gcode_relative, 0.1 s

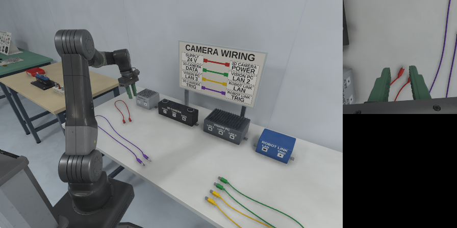R 580 82 206, -4 -16 -99, -97 23 0, 28. Base. Camera -287 -492 727, 78 30 -54, 35 -94 -2

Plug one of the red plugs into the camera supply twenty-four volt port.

G91 G1 X7.9 Y12.1 Z-11.2 A-0.4 B0.2 C-7.2 S28.3
